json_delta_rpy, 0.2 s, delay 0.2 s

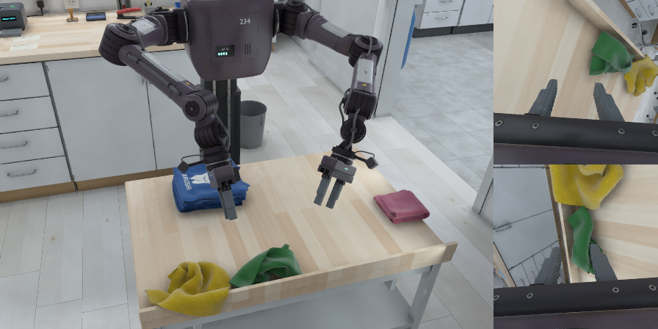R 707 -167 961, 60 8 -79, -80 1 -60, 40. L 683 108 921, 36 -47 -80, 25 -78 57, 50. Base. Camera 1555 -391 1713, -79 25 -56, 29 96 2

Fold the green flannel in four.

{"right": {"position": {"x": 0.3, "y": -0.1, "z": -0.4}}}
